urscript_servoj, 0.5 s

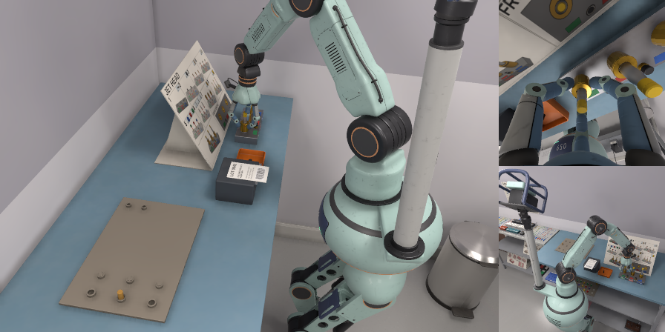R joints 42 30 105 8 39 107, 352 -329 66, 1 0 -100, -90 -43 -1, 29, tips 0 -22 147, 19 11 147, -20 11 147. Torso joints 282. Base. Camera 209 908 807, 7 -80 -60, -99 -13 6
servoj([0.7326, 0.5249, 1.8336, 0.1419, 0.6829, 1.8593])
rq_move(204)
set_thumb([0.000, -0.022, 0.147])
set_index([0.019, 0.011, 0.147])
set_middle([-0.020, 0.011, 0.147])
set_torso([0.282])
set_base([0.000, 0.000, 0.0000])

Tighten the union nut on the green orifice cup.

servoj([0.7350, 0.5242, 1.8341, 0.1426, 0.6837, 1.8569])
rq_move(239)
set_thumb([0.000, 0.003, 0.134])
set_index([-0.011, -0.006, 0.127])
set_middle([0.010, -0.007, 0.128])
